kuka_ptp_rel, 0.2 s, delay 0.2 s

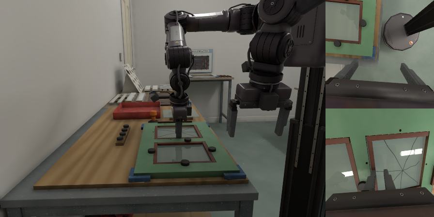R joints 91 33 -119 98 -72 -3 1, 428 -198 46, -8 -17 -98, -43 -88 19, 20. L joints 112 39 -126 118 -54 12 51, 390 117 142, -9 -18 -98, -90 43 0, 110. Torso joints 829. Camera 834 483 330, -44 -87 -23, -89 45 -2

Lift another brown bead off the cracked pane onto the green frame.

R: PTP_REL {A1 0.12, A2 1.02, A3 -0.24, A4 0.76, A5 0.11, A6 -0.36, A7 -0.30}
R: GRIP(19.7)
